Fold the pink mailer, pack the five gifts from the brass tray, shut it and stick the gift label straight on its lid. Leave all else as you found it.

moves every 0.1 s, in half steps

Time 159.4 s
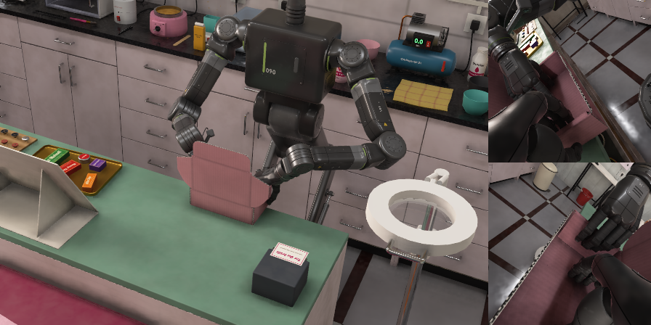C533 R497795658500600499591500458075t515504624i521594625m504593624r488595621l472595607e462765738 L531789648499600500590501457025t516470623i521430626m504429625r487431621l472432609e623748663

Lt500494498i500508498m500504499l501503500
L501494498t500494499i500508498m500504499
Lt500494499i500509498m500504499r500501500l500502500
Lm500504499
Lt501493498i499509498m500505499r500501500l500501500
Lt501491497i499510498r500501500l500502500
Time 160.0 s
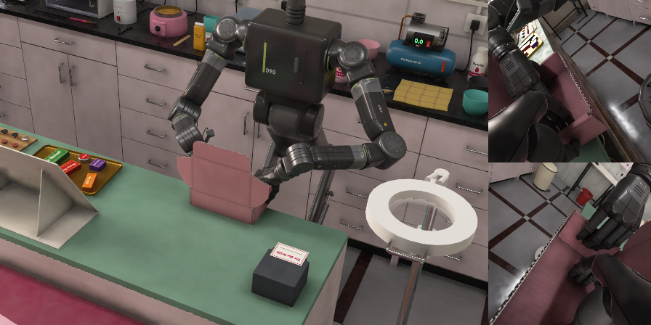C533 R497795658500600499591500458075t515504624i521594625m504593624r488595621l472595607e462765738 L531789648499600500590501457016t516464622i521433625m504433625r487433621l473436609e623748663

Lt501490497i499511498m500505499r500502500
Lt501489496i500512497m500506499
Lt501487495i500513496r500502500l500501500
Lt501485495i500514496m501507498l500502500
Lt502484494i499514496m501507498r500502499
Lt502483494i499515496m501508498r500503499
L501496496t502482493
Lt502480492i499516495m500509497l500501500
L501496496
L501494496t502479491i499518494
Lt502477490i499519494m500511497l500501500
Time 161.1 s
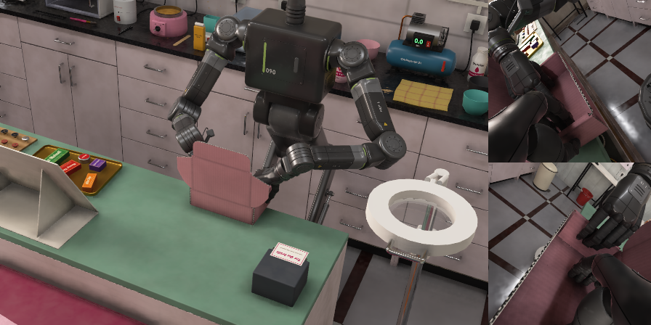C533 R497795658500600499591500458075t515504624i521594625m504593624r488595621l472595607e462765738 L531788648499600500590501457014t516463623i521434626m504434626r487435621l472439609e622748663

L501492496t503476489i499520493m500511496
Lt503475488
L501494496t503473488i500520493
hold
hold
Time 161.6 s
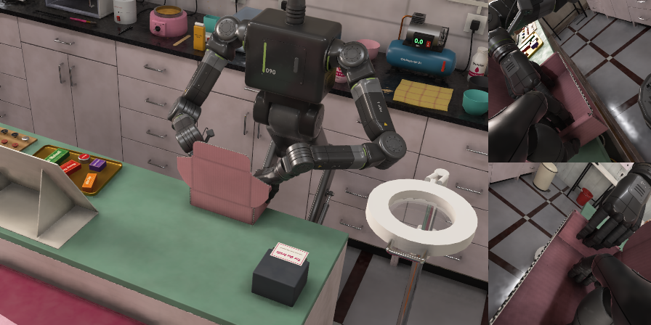C533 R497795658500600499591500458075t515504624i521594625m504593624r488595621l472595607e462765738 L531788648499600500590501457013t516463623i521435626m503434626r487435621l472439609e623748663

Lt503474487m501511496l501502500
hold
hold
Lt503473487i499520493m501511496l500502499
hold
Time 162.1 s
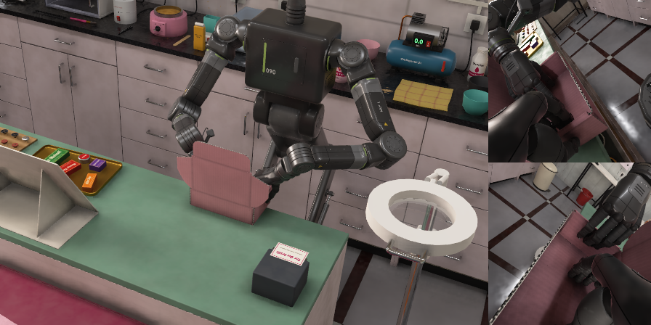C533 R497795658500600499591500458075t515504624i521594625m504593624r488595621l472595607e462765738 L531788648499600500590501457008t516461622i522438625m504438625r487437621l473441609e623748663

Lt503473487r501502500
hold
hold
L496490501t503474487m500507497r500502500l500502500
hold
L498490501
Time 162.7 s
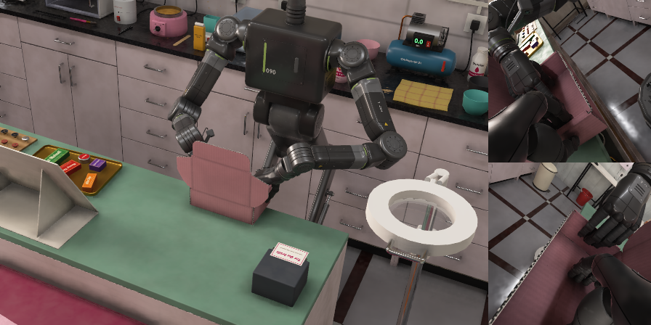C533 R497795657501600499591499458075t515503624i521594625m504593624r488595621l472595607e462765738 L531788648499600500590501457004t516459622i522441625m504440624r488439621l472441609e623748663

Li498516494r500502500l500503500
hold
hold
L496496499t501486494i500508497m500504499l501501499
L496500499t501500500i501500500m500499500r500499500l501500500
Lt500501500i501499500l500499500
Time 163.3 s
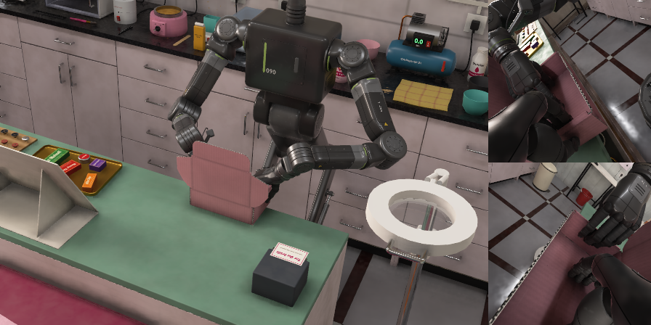C533 R497795657500600499591499458075t515503624i521594625m504593625r488595621l472595607e462765738 L531788648499600500590501457007t516462623i520440625m504440625r488439621l473441609e623748663

Lt500501500i501498500m500498500r500497500l500498500
Lt500501500i500498500m500498500r500497500l500497500
L500500500t500501499i500497500m500497500r500496500l500496500
L502502499t500511500i500491500m500491500r500491500l501492500
L507506496t499518501i500486500m500486500r500489500l499485500
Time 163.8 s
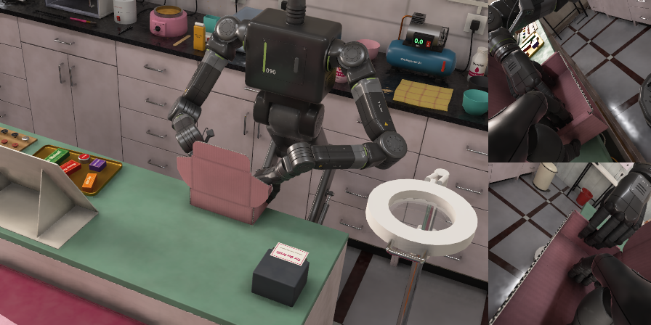C533 R497795657500600499591500458075t515503624i521594625m504593624r488595621l472595607e462765738 L531788648499600500590501457020t516468623i521433625m504433625r488432621l473434610e623748663

L508508494t499522501i500483500m500485500r500483500l500484500
L508508492t499521501i500482500m500483501r500483501l499480499
L508506492t500519501i500482500m500481501r500481500l501484499
L508506492t500519500i500482500m500480500r500482500l500486497
L508506494t501514500i500486500m500481499r500483500l500488496
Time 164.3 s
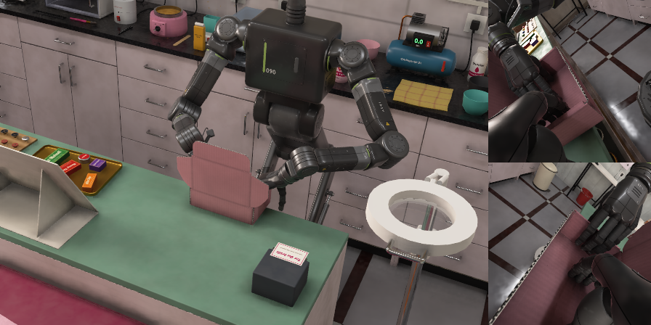C533 R497795657500600499591500458075t515503624i521594625m504593624r488595621l472595607e462765738 L534790646499600500590501457081t515500625i521404626m504404626r488404622l473407608e624748664

L508506494t500518497i500483496m500482497r500485498l499485492
L508506494t500516495i500483493m500484495r500483494l499483490
L508506494t500517493i500481490m500487493r500483491l499483488e507494498
L508506494t501518490i500485490m500484489r500484490l499484486
L508506492t499518488i500488491m500484488r500485489l498487486
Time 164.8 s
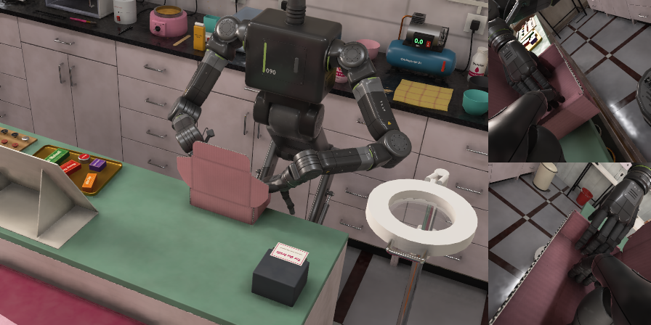C533 R497795657500600499591500458075t515503624i521594625m504593624r488595621l472595607e462765738 L537792644499600500590501457096t516527616i521379614m504379615r488378612l471382591e626747664

L508506494t498512490i500490491r500490492
L506506493t500506494i500493494m500494495r500493494
L503506497t500502496
L501506498r500499499
L498506499
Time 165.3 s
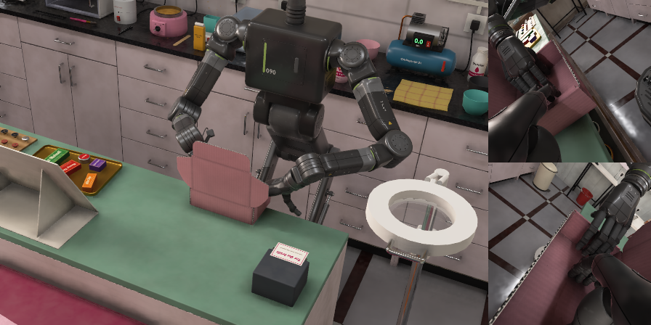C533 R497795657500600499591500458075t515503624i521594625m504593624r488595621l472595607e462765738 L538793643499600500590501457096t515536606i521371607m504370608r488369604l470378586e627747664

L498506501
L498506501
L498506499
L496506499
L496506501
